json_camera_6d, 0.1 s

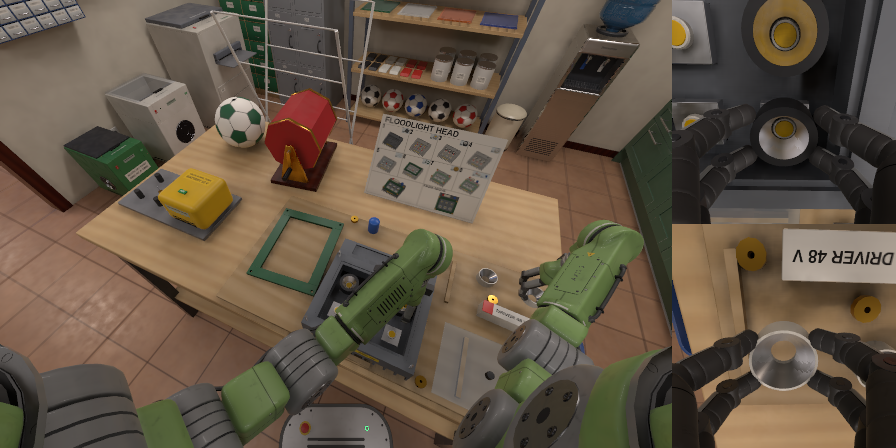R 549 194 747, 0 62 78, -91 -32 25, 37, tips 19 -26 146, 18 26 146, -18 26 146, -18 -27 146. L 175 210 725, 0 62 79, 42 -71 56, 44, tips 19 30 146, 18 -30 147, -18 -30 146, -18 29 146. Base. Head 0 52. Camera 791, 0 -62 -79
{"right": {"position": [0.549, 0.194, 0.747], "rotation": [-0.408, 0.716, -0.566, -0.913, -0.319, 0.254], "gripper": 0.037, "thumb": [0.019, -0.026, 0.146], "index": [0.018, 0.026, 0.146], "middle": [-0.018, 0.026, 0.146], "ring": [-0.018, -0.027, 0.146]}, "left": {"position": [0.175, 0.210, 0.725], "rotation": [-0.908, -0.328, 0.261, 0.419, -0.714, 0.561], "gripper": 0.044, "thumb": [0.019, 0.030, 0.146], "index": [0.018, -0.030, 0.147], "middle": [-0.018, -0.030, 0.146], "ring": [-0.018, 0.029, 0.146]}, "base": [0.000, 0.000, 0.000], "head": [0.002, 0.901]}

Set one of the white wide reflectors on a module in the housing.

{"right": {"position": [0.547, 0.194, 0.746], "rotation": [-0.408, 0.717, -0.566, -0.913, -0.319, 0.254], "gripper": 0.022, "thumb": [0.018, -0.021, 0.145], "index": [0.019, 0.016, 0.143], "middle": [-0.017, 0.019, 0.144], "ring": [-0.017, -0.018, 0.144]}, "left": {"position": [0.175, 0.210, 0.725], "rotation": [-0.908, -0.328, 0.261, 0.419, -0.714, 0.561], "gripper": 0.045, "thumb": [0.019, 0.030, 0.146], "index": [0.018, -0.030, 0.146], "middle": [-0.018, -0.030, 0.146], "ring": [-0.018, 0.030, 0.146]}, "base": [0.000, 0.000, 0.000], "head": [0.002, 0.901]}
